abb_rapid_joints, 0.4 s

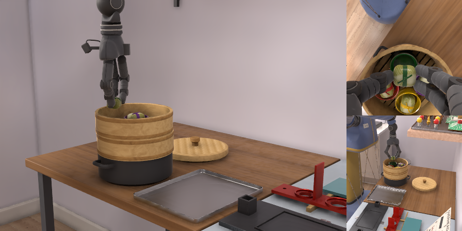R joints 122 47 -116 137 -73 12 134, 539 -229 227, 1 0 -100, 74 67 1, 35, tips 0 -29 176, 15 29 178, -15 28 178. Torso joints 669. Base. Camera -120 -1376 471, 59 78 -22, 80 -60 -1
MoveAbsJ [122.1,47.4,-116.4,136.9,-73.3,12.5,134.2], vmax, fine, tool0;
g_MoveTo 35.1;
Set_thumb [0.0,-29.3,176.5];
Set_index [15.2,28.5,178.2];
Set_middle [-15.2,28.1,177.6];
Set_torso [669.3];
Set_base [0.0,0.0,0.0];

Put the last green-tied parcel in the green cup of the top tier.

MoveAbsJ [120.1,47.1,-118.5,136.8,-71.7,9.1,134.0], vmax, fine, tool0;
g_MoveTo 20.3;
Set_thumb [0.0,-23.8,175.1];
Set_index [15.2,23.9,177.0];
Set_middle [-15.2,24.2,176.7];
Set_torso [668.5];
Set_base [0.1,0.0,0.0];
